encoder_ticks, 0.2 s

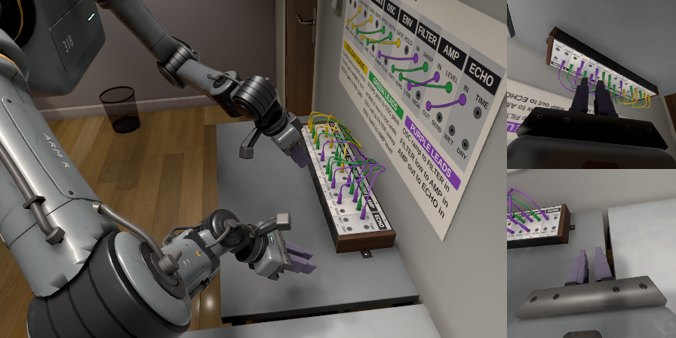R joints 52 48 -123 108 43 -51 -108, 445 -204 119, 78 8 -62, 10 -99 0, 16. L joints 25 15 -61 104 10 -94 71, 474 23 205, 48 11 -87, -33 94 -6, 16. Torso joints 669. Base. Camera 333 -645 729, 3 78 -63, 99 -9 -5
2644,2596,646,3272,2537,1463,819,16,2330,2223,1354,3226,2157,982,2858,16,669,0,0,2048

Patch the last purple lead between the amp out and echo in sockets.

2644,2595,646,3272,2538,1463,819,16,2321,2232,1360,3256,2151,966,2843,16,669,0,0,2048
